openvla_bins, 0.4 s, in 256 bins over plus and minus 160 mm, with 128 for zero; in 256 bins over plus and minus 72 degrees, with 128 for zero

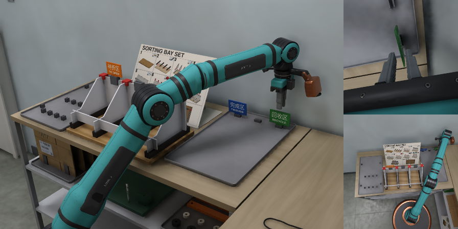R 432 -39 1662, 5 90 44, 61 -38 70, 19. Base. Camera 827, -5 -90 -44

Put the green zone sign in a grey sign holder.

129 157 142 128 128 128 44 128 128 128
